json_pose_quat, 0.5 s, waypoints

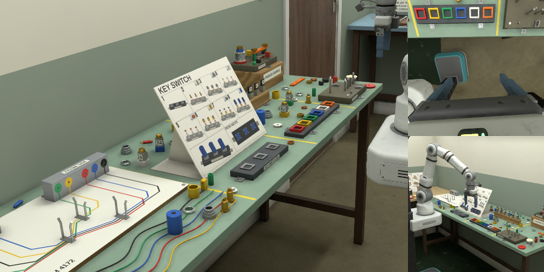R 245 -398 257, 0 0 -100, 0 -100 0, 110. Base. Camera -100 1544 683, 45 -82 -35, -88 -46 -6
{"arm": {"position": [0.245, -0.398, 0.257], "rotation": [0.000, 1.000, 0.000, 0.000], "gripper": 0.110}, "base": [0.000, 0.000, 0.000]}

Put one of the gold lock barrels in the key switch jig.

{"arm": {"position": [0.247, -0.397, 0.257]}, "base": [0.032, 0.004, -0.135]}
